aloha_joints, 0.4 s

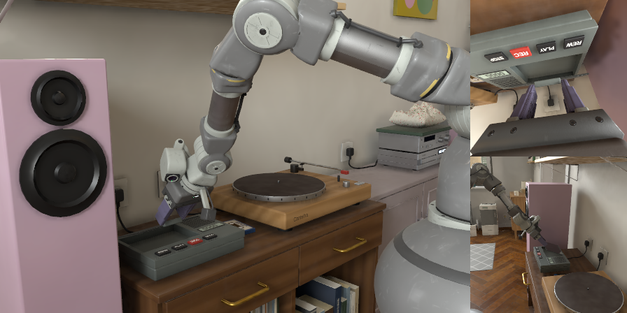R joints -93 63 -38 101 -27 -17 68, 345 551 118, 48 48 -74, -71 71 0, 50. Torso joints 24. Camera -705 370 465, 98 3 -20, 3 -100 -1
[-1.618, 1.095, -0.659, 1.766, -0.471, -0.294, 1.178, 0.53, 0.024]

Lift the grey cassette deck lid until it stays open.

[-1.326, 0.945, -0.343, 1.549, -0.702, 0.005, 1.130, 0.42, 0.024]
